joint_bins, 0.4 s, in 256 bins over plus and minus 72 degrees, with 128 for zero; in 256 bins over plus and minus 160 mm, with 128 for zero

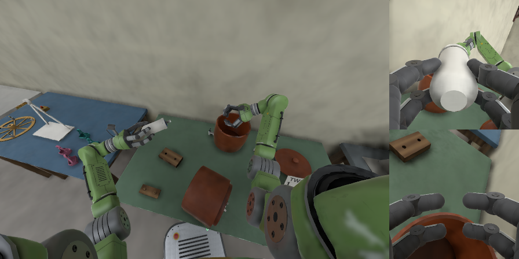R joints 31 19 35 65 118 -146 45, 588 -272 275, 33 73 -59, 90 -5 44, 17, tips 18 -16 131, 18 16 131, -18 16 131, -18 -17 130. L joints 24 -18 69 49 143 -123 69, 511 121 352, 23 -96 16, -95 -18 27, 26, tips 18 21 145, 18 -22 145, -18 -22 145, -18 21 145. Torso joints 736. Base. Head -10 50. Camera 108 -14 798, 63 -11 -77, -17 -98 0

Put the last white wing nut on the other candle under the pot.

134 141 117 122 116 126 101 35 128 128 128 128 128 128 128 128 128 128 128 128 129 129 127 128 129 125 126 22 128 128 128 128 128 128 128 128 128 128 128 128 128 128 128 128 128 128
